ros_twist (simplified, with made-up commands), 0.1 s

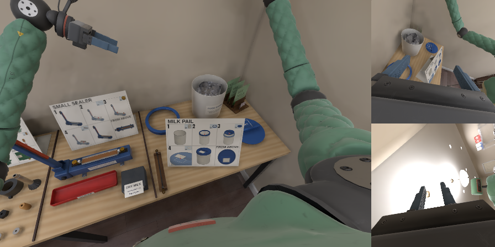R 782 -525 828, -17 79 58, -45 46 -76, 36. L 747 16 631, -10 -85 -52, -97 -3 22, 110. Base. Head -20 50. Camera 139 -31 877, 60 -22 -77, -34 -94 0

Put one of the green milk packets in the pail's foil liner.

right_twist: {linear: {x: 0.052, y: 0.082, z: -0.248}, angular: {x: -1.03, y: 0.27, z: -0.27}}
right_gripper: {position: 0.036}
left_twist: {linear: {x: 0.000, y: 0.000, z: 0.000}, angular: {x: 0.00, y: 0.00, z: 0.00}}
left_gripper: {position: 0.110}
cmd_vel: {linear: {x: 0.000, y: 0.000}, angular: {z: 0.00}}
head: {pan: 0.00, tilt: 0.00}
